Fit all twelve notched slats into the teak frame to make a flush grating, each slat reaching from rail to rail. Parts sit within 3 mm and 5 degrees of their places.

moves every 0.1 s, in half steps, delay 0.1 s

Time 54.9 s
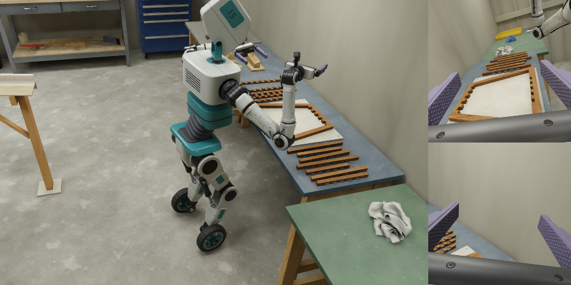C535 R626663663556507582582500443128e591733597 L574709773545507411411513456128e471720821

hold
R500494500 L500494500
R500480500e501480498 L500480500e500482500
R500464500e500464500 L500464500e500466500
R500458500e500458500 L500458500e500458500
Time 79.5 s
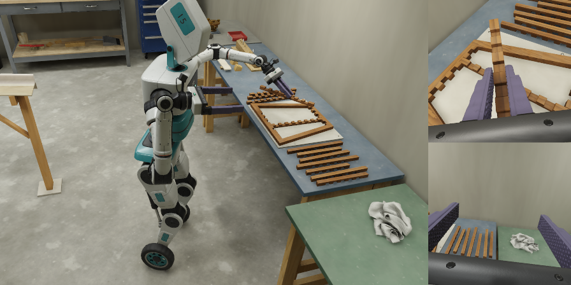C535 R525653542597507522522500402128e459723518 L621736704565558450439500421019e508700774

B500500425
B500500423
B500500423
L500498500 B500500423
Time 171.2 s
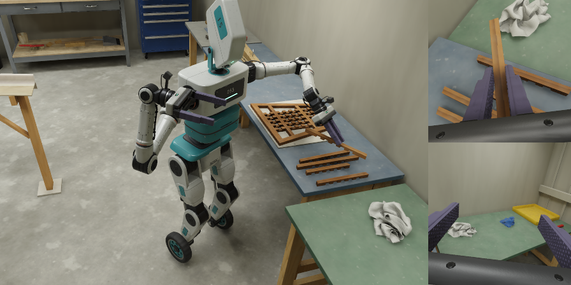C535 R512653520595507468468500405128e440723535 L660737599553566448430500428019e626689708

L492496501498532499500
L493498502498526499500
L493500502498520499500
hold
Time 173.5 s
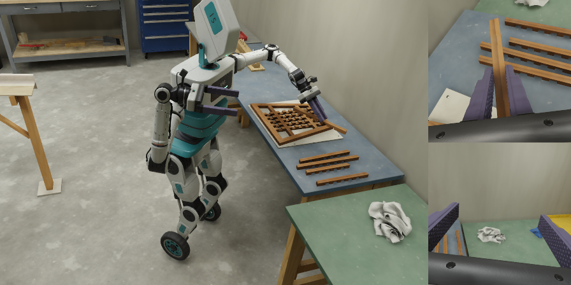C535 R529653539599507492492500400128e455723535 L652736651553565446429500429019e589690756

R499502494 L502502494
hold
L500500500
hold
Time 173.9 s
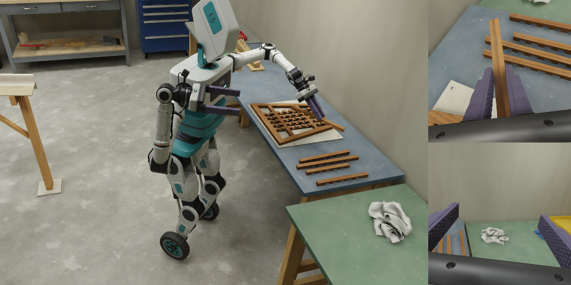C535 R530653539600507494493500400128e456723535 L651736653554566448430500428019e587690758

hold
hold
hold
Le502516501
Re496500499 Le500530500
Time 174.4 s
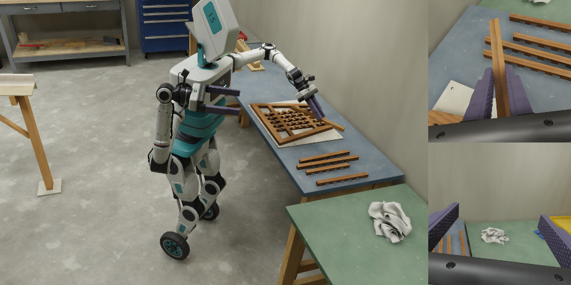C535 R530653539600507494494500400128e456723535 L651736653554566448430500428019e587690758

Le498534499
Le500530497
Le498532499
Le499536494
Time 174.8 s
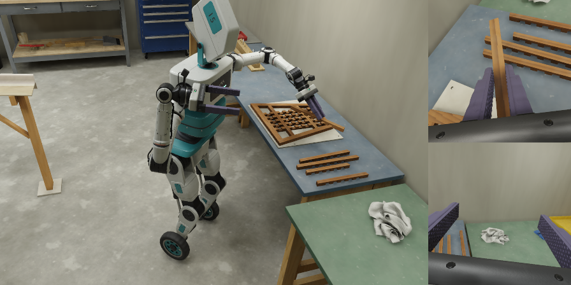C535 R530653539600507494494500400128e456723535 L651736653554566448430500428019e587696758

Le498536496
Le499538492
Le498536493
Le497538490
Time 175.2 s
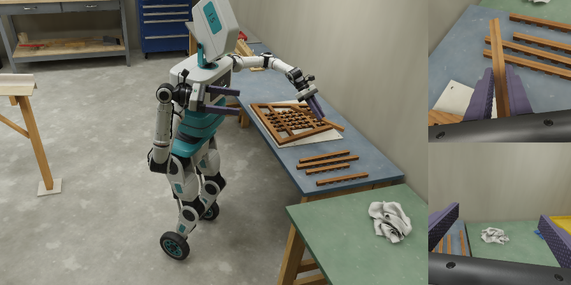C535 R530653539600507494494500400128e456723535 L651736653554566448430500428019e586705757

Le497542488
Le496548482
Le494554478
Le494554475
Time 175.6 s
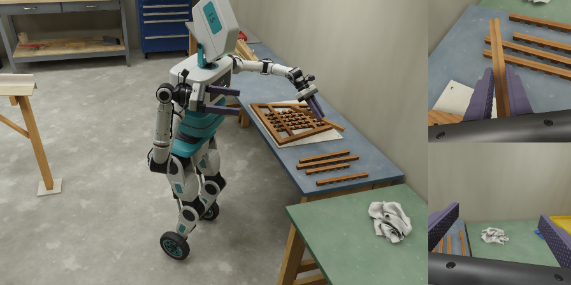C535 R530653539600507494494500400128e456723535 L651736653554566447430500428019e585714754

L501498498e493556470
Le492558464
Le489560459
Le486560452
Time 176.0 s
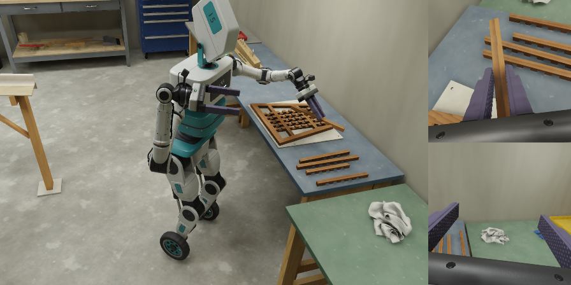C535 R530653539600507494494500400128e456723535 L651736653554566447430500428019e584727747

L500500500e491542463
Le495518484
hold
hold
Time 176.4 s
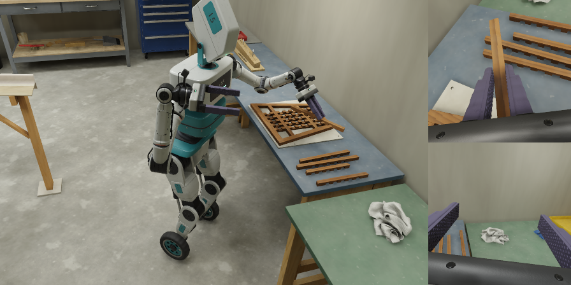C535 R530653539600507494494500400128e456723535 L651737653554566448430500428019e582736740

hold
L485508519500508500500
L471520541502518501500
L462528559502526501500
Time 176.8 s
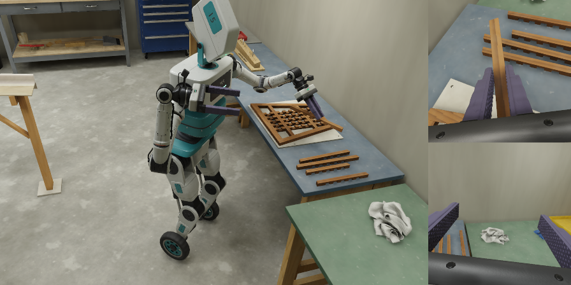C535 R530653539600507494494500400128e456723535 L649738656552566445427500431019e580735742

L456530567502528501500e442490582
L452530572502526501500e436492574
L452532572502524501500e434496563
L452532572502522501500e434504547
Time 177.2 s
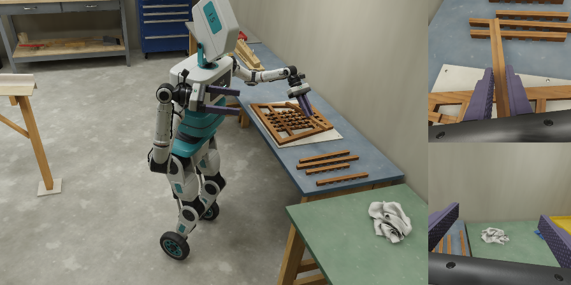C535 R530653539600507494494500400128e456723535 L639744671540566437415500447019e567734760

L454532573503520502500e434512533
L454536573503518502500
L455538572502518501500
L455542572502518501500
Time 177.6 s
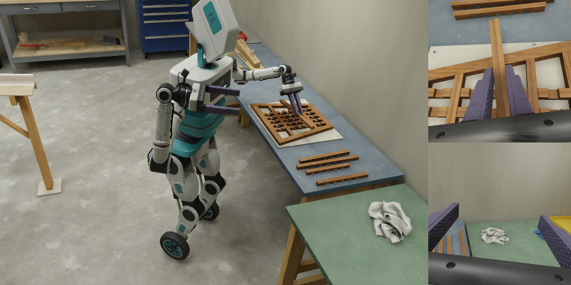C535 R530653539600507494494500400128e456723535 L629752687529567432408500461019e552736768

L459544567502518501500
L473544542502514501500
L487540517
L496524505502502501500
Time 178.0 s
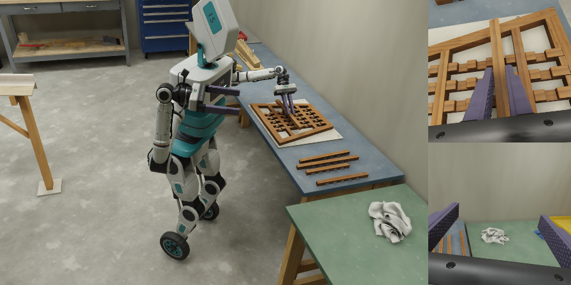C535 R530653539600507494494500400128e456723535 L621761699521567429404501472019e540740770

hold
L500500500502500501500
hold
hold
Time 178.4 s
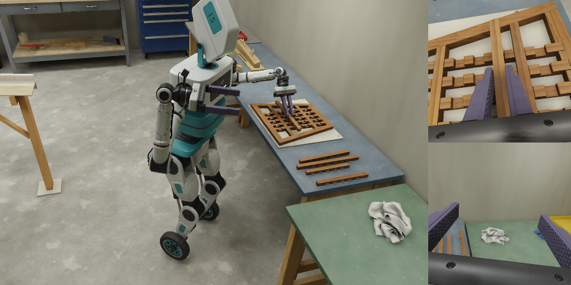C535 R530653539600507494494500400128e456723535 L621763699521568430404500472019e540740769

L500506500
L500514500
L500516500
L498514499
